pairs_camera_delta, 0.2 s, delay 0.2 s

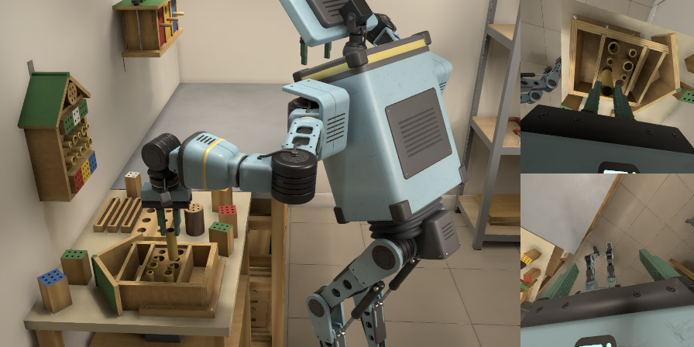R 195 -404 1890, 1 89 45, 73 -31 61, 110. L -218 137 1312, 1 89 45, -100 -1 6, 23. Base. Camera 1665, -1 -89 -45

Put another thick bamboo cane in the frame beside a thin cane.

R: position x=+0 y=+0 z=+0 | L: position x=+0 y=+25 z=+11 rotation rx=-0.5 ry=+0.0 rz=+0.6 grip=-22
